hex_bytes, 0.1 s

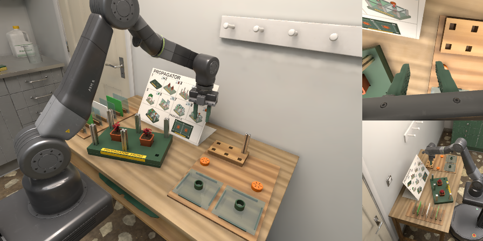R 103 430 784, 0 100 0, 93 0 -36, 42. Base. Camera 600, 2 50 87, 100 -4 0

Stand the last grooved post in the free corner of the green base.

83A9608098087FD8589F0800800800
